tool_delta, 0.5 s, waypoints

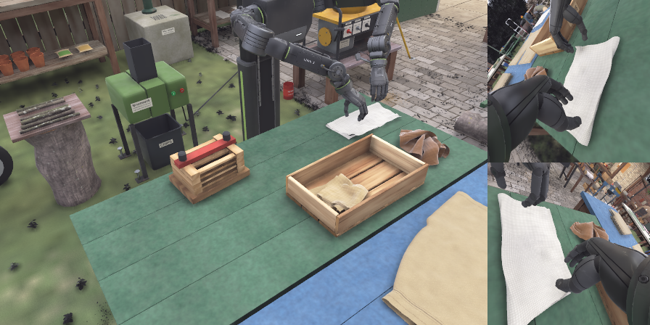R 368 789 1310, -7 100 3, 95 8 -30, 34, tips 13 16 105, 18 63 106, 3 62 105, -11 63 102, -23 65 92. L 477 788 1449, 0 100 7, 7 -7 99, 33, tips 12 -17 104, 17 -62 105, 3 -63 105, -11 -63 102, -23 -64 92. Base. Camera 858, -4 60 80, 100 6 0

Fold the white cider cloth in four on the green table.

R504537490492498457499t500499500i500500500m500500500r500500500l500500500 L529494493508498543501t500500500i500500500m500501500r500500500l500500500 B500500500
